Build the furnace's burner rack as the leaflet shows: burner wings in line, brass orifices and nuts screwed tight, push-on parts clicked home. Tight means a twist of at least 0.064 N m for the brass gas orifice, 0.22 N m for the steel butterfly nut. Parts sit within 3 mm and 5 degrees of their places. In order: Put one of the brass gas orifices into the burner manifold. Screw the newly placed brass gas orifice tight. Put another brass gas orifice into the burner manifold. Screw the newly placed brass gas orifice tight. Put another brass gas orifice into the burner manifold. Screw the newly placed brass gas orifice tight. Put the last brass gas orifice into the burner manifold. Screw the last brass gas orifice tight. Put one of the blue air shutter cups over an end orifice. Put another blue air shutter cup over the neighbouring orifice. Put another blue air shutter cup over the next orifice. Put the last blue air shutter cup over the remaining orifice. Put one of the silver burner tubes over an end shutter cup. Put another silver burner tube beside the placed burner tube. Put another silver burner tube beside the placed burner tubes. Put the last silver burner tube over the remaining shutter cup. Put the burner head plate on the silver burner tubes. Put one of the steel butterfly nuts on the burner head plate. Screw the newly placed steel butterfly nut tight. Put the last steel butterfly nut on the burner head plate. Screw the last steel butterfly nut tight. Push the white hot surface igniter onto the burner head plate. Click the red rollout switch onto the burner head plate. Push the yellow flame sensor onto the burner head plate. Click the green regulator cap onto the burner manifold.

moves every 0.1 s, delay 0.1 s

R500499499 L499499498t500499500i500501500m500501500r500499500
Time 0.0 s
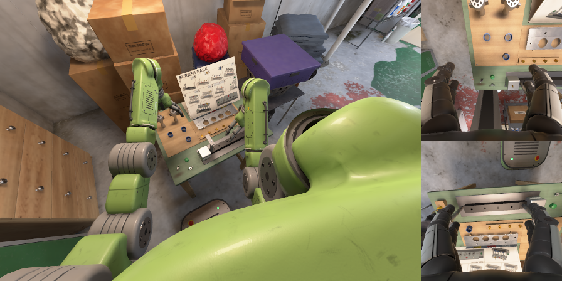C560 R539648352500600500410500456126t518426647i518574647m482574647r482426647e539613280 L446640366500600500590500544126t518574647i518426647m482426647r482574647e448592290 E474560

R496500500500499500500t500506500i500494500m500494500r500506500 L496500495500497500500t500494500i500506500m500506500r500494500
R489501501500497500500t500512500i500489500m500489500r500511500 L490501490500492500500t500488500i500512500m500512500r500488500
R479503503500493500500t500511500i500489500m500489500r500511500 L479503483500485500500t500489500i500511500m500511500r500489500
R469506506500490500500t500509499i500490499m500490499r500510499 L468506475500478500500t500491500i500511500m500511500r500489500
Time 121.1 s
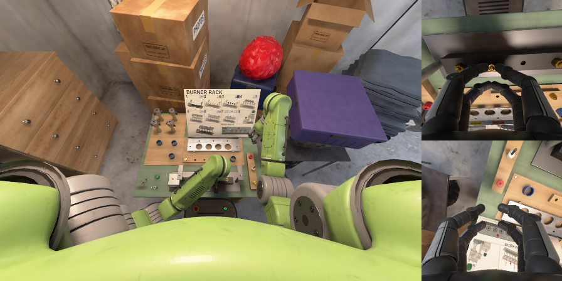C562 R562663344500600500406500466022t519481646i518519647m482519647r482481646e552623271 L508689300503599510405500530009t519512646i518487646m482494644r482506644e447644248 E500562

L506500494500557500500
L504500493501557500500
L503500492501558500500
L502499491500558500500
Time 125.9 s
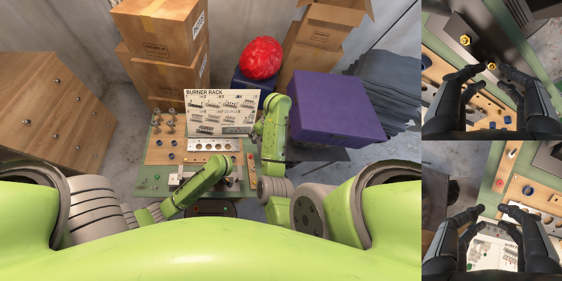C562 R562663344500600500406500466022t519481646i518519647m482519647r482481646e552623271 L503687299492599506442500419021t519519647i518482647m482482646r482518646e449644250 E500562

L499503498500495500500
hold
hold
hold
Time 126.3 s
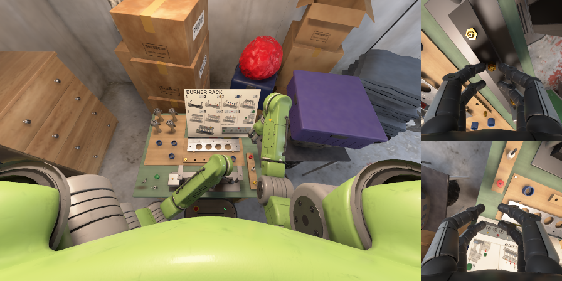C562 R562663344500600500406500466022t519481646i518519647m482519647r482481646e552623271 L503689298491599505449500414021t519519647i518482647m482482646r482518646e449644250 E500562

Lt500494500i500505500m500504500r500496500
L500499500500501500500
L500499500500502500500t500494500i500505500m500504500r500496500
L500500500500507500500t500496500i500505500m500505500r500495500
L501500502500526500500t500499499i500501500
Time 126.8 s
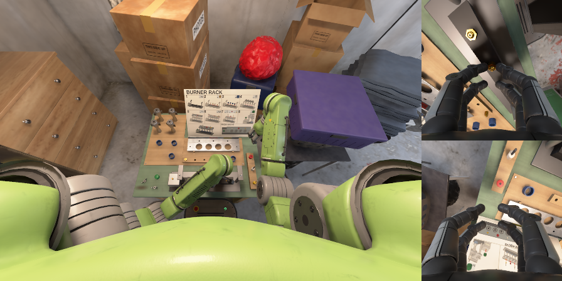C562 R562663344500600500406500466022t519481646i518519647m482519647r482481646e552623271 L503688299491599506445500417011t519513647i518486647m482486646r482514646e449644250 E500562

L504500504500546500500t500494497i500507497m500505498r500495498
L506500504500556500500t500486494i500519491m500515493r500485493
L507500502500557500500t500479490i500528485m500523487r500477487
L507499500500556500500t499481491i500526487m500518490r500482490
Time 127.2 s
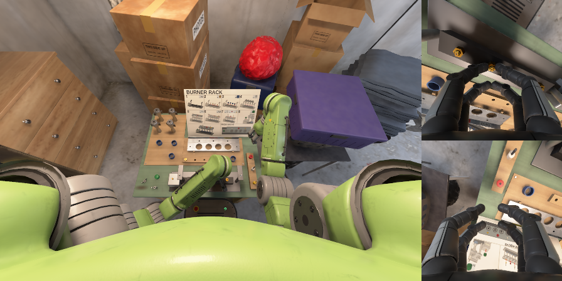C562 R562663344500600500406500466022t519481646i518519647m482519647r482481646e552623271 L506689301497599510402499479009t519512646i518487646m482494643r482506643e448644249 E500562

L507499499500557499500t499482492i500525488m500515492r500485492
L507499497500557499500t500484492i500523488m500513493r500487493
L507499495501557500500t500485493i500523489m500513494r500487494
L506499494501557500500i500522490m500512495r500488495
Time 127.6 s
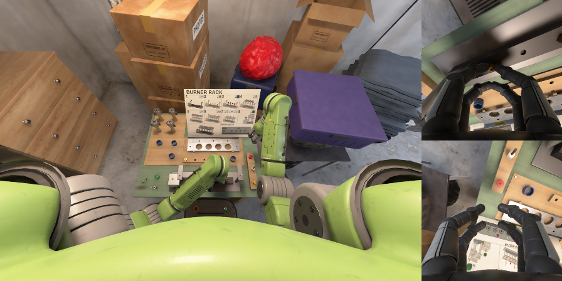C562 R562663344500600500406500466022t519481646i518519647m482519647r482481646e552623271 L510689300506599508421500561008t519511646i518487646m482495643r482505643e447643248 E500562

L504499493500556500500m500511495r500489495
L503499492500556500500t500486494i500521491
L501500491500557500500i500520491m500510495r500490495
L499500491500557500500t500487494
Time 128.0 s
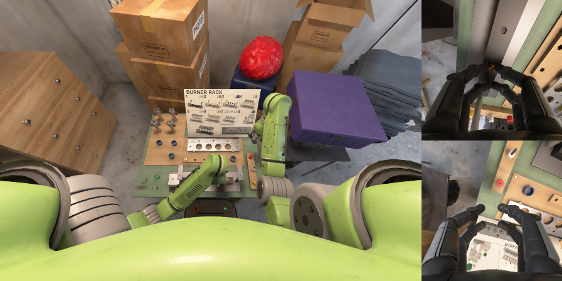C562 R562663344500600500406500466022t519481646i518519647m482519647r482481646e552623271 L511689297510599501495500600009t518512647i518487647m482494644r482506644e447642248 E500562

L497500491500557500500i500519492m500509496r500491496
L496500492500557500500t500488495i500518492m500508496r500492496
L494500493500557500500e504498503
L493500494500557500500e504499503
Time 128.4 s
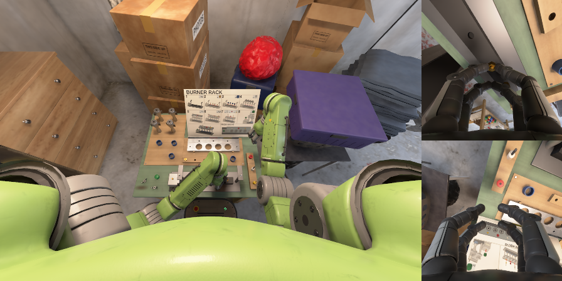C562 R562663344500600500406500466022t519481646i518519647m482519647r482481646e552623271 L510689293507599492573500568009t518512647i518488647m482494644r482506644e448641249 E500562

L492500495500557500500i500517492
L492500497500557500500
L491500499500557500500
L491499500500557500500
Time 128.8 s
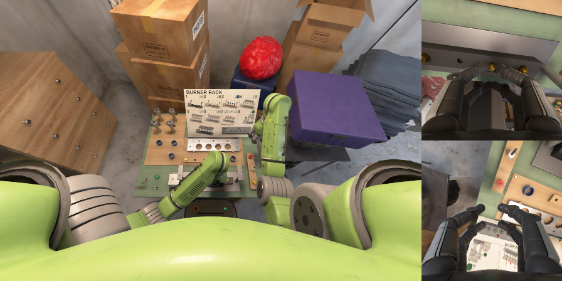C562 R562664344500600500406500466022t519481646i518519647m482519647r482481646e552623271 L506689292499599489599500488009t518512647i518488646m482494644r482506644e449639250 E500562

L492500502501556500500i499516493m500507497r500493497
L493500504501557500500
L494499504500553500500
L496500503500533500500
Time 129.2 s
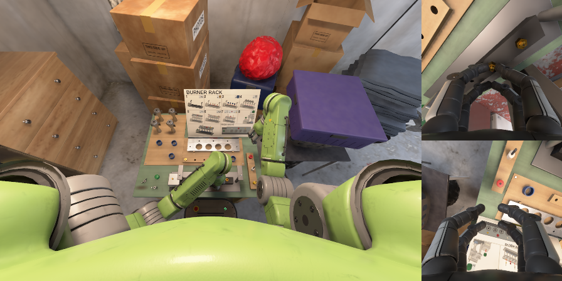C562 R562664344500600500406500466022t519481646i518519647m482519647r482481646e552623272 L503689294492599494558500418009t518512647i518488646m482494644r482506644e449635250 E500562

Lt500488495i499516493
hold
L499500499500500500500
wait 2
L499499499500499500500t500491497i499512496m500505498r500495498
L500498499500494500500t500497499i500504499m500502499r500498499
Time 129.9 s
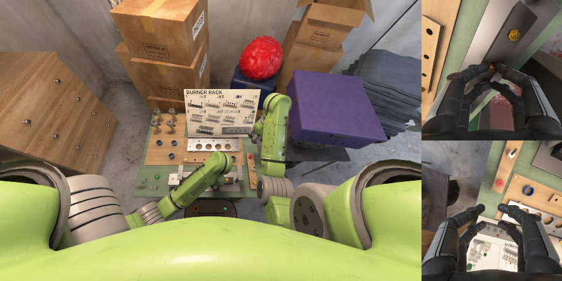C562 R562664344500600500406500466022t519481646i518519647m482519647r482481646e552623271 L503689294491599495549500413009t519512647i518488646m482494644r482506644e449635250 E500562

L502497496501474500500t500501500i500499500m500499500r500501500
L504496495501454500500m500499500r500501500
L506496495500446500500t500501500i500498500m500498500r500502500
L506498496500444500500t500502500i500498500m500498500r500502500
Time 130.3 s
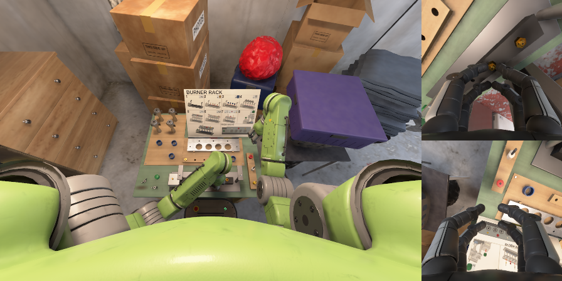C562 R562664344500600500406500466022t519481646i518519647m482519647r482481646e552623271 L505688293495599492584500445013t519515648i518486647m482492644r482508644e449637250 E500562

L507500497500443500500t500505499i500495499m500494500r500506500
L508500499500443500500i500497500m500493502r500507502
L507499501500444500500t500502499m500493502r500507502
L506499502500444500500i500499500m500495502r500505502
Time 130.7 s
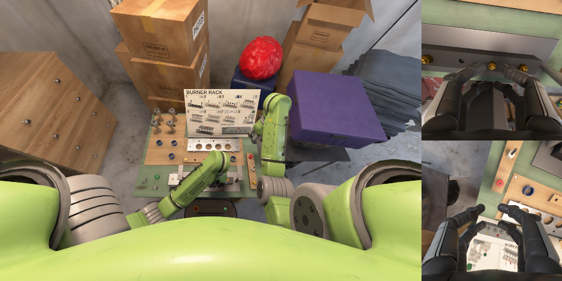C562 R562664344500600500406500466022t519481646i518519647m482519647r482481646e552623271 L508688292503599490596500528021t519519647i518482647m482487645r482514645e449640249 E500562

L506500503500443500500m500496501r500504501
L505500505500443500500
L503500506500444499500
L502499506500444499500
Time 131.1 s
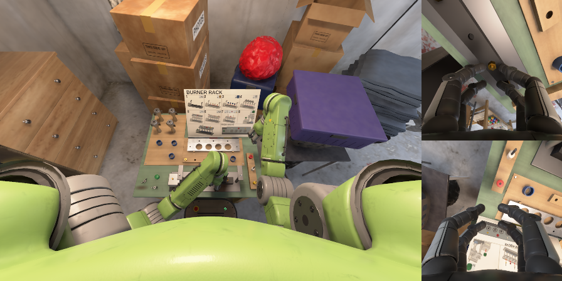C562 R562664344500600500406500466022t519481646i518519647m482519647r482481646e552623271 L511688295509599496542500591021t519519646i518482646m482482646r482518646e448643248 E500562

L500500507500443500500
L498500507500443500500
L497499506500443500500
L495499505500443500500
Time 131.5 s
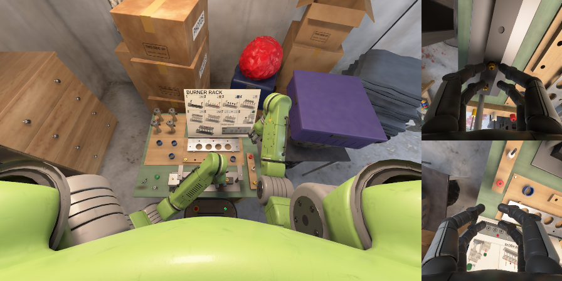C562 R562664344500600500406500466022t519481646i518519647m482519647r482481646e552623271 L511688298510599504458500591022t519519646i518482646m482482646r482518646e447644248 E500562

L494500505500444500500
L493500504500444500500
L493500501500443500500
L492499499500443500500
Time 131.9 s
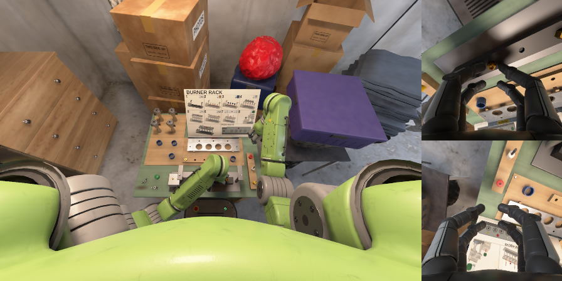C562 R562664344500600500406500466022t519481646i518519647m482519647r482481646e552623271 L508688301503599510404500527022t519519646i518482646m482482646r482518646e447644248 E500562

L492499498500444500500
L493500497500444500500
L493500496500444500500
L494500495500447500500
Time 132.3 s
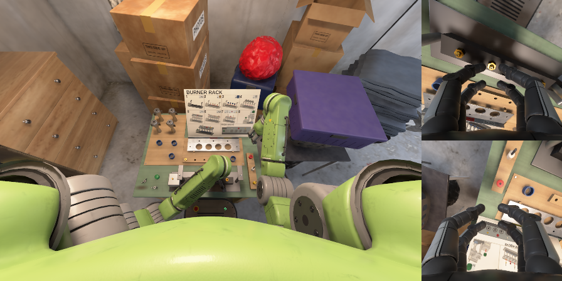C562 R562664344500600500406500466022t519481646i518519647m482519647r482481646e552623271 L504688300494599509417500445022t519519646i518482646m482482646r482518646e449644249 E500562

L496502496500465500500
L498504497500484500500
L499503498500495500500
hold
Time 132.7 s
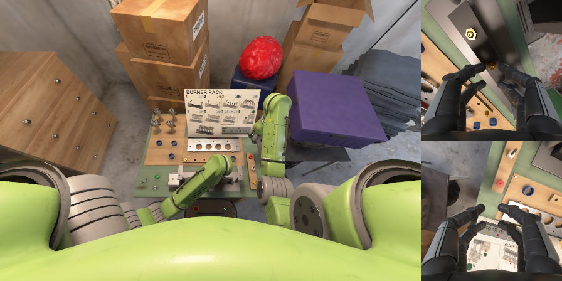C562 R562664344500600500406500466022t519481646i518519647m482519647r482481646e552623271 L503689299491599506449500414022t519519646i518482646m482482646r482518646e449645250 E500562

L500500499500500500500
hold
Lt500498500i500502500m500503500r500497500
L500499499500501500500t500495500i500505500m500505500r500495500
hold
L499500499500502500500t500495500i500505500m500505500r500495500
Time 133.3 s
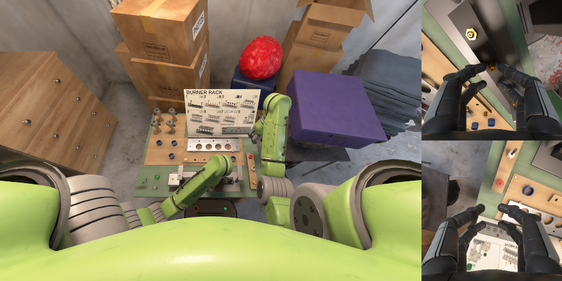C562 R562664344500600500406500466022t519481646i518519647m482519647r482481646e552623271 L503689299491599506449500414015t519516646i518484647m482485647r482515647e449645250 E500562

L500500500500507500500t500495500i500505500m500504500r500496500
L502500502500526500500t500495498i500508497m500507497r500493497
L504500504500546500500t500486493i500521489m500519490r500481490
L505500504500555500500t500480489i500530483m500526485r500474485
